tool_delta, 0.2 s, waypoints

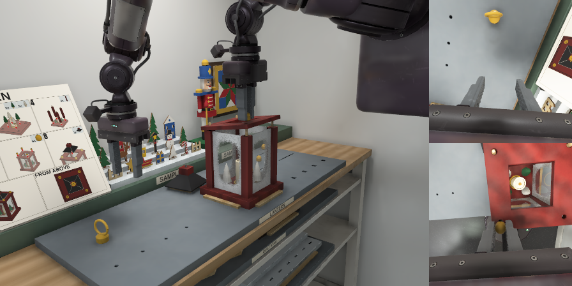R 68 148 809, 1 100 -1, 65 0 76, 17. L -206 258 760, 0 100 0, -87 0 50, 52. Base. Camera 391, -1 26 97, 100 3 0

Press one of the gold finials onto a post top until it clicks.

R500499512499501500483 L500500500500500501500 B500500500
